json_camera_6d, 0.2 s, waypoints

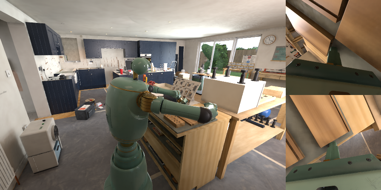R 586 220 1051, 36 58 73, 88 -47 -6, 0. L 479 147 1268, 65 76 8, -39 24 89, 0. Base. Camera 1431, -1 -95 -32
{"right": {"position": [0.586, 0.220, 1.051], "rotation": [-0.315, -0.664, 0.678, 0.879, -0.474, -0.056], "gripper": 0.000}, "left": {"position": [0.479, 0.147, 1.268], "rotation": [-0.656, 0.606, -0.451, -0.389, 0.241, 0.889], "gripper": 0.000}, "base": [0.000, 0.000, 0.000]}

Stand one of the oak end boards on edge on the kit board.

{"right": {"position": [0.584, 0.219, 1.054], "rotation": [-0.316, -0.664, 0.678, 0.879, -0.474, -0.055], "gripper": 0.000}, "left": {"position": [0.480, 0.147, 1.265], "rotation": [-0.655, 0.606, -0.451, -0.389, 0.241, 0.889], "gripper": 0.000}, "base": [0.000, 0.000, 0.000]}
